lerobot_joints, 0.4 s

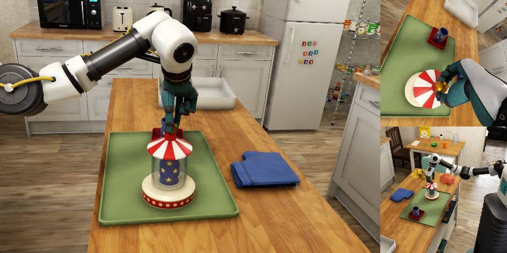R joints 48 39 68 52 -102 -50, 522 -487 204, -13 -12 -98, 73 66 -18, 21, tips 15 28 124, 24 64 126, 7 65 125, -10 40 64, -21 39 58. Torso joints 416. Base. Camera 83 -1068 535, 59 69 -41, 77 -63 6
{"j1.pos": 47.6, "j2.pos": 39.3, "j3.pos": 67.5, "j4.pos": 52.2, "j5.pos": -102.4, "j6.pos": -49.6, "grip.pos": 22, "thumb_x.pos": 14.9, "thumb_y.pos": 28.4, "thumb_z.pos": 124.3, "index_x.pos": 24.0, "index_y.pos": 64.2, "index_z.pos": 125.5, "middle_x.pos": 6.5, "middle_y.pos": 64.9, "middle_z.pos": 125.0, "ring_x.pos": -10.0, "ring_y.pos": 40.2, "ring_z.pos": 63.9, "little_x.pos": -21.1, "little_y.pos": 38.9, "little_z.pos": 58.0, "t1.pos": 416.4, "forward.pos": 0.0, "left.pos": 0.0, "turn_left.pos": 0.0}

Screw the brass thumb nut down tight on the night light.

{"j1.pos": 36.6, "j2.pos": 38.8, "j3.pos": 83.9, "j4.pos": 35.0, "j5.pos": -94.7, "j6.pos": 2.0, "grip.pos": 6, "thumb_x.pos": 15.9, "thumb_y.pos": 43.4, "thumb_z.pos": 120.3, "index_x.pos": 23.1, "index_y.pos": 57.7, "index_z.pos": 124.2, "middle_x.pos": 5.5, "middle_y.pos": 58.0, "middle_z.pos": 122.8, "ring_x.pos": -10.0, "ring_y.pos": 40.2, "ring_z.pos": 60.8, "little_x.pos": -20.2, "little_y.pos": 39.9, "little_z.pos": 55.0, "t1.pos": 416.4, "forward.pos": 0.1, "left.pos": -0.1, "turn_left.pos": 0.0}
